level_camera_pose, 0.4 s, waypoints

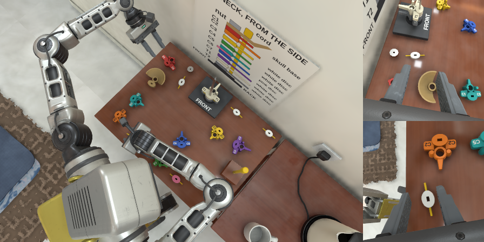R -205 1049 188, -42 87 27, 53 0 85, 40. L -91 930 500, 50 73 -47, -68 0 -73, 40. Base. Camera 1117, 0 97 23, 100 0 0
R449762297458587527553500585040 L477732375550573453432500427040 B500500500

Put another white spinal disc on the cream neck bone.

R449775297458587527553500585040
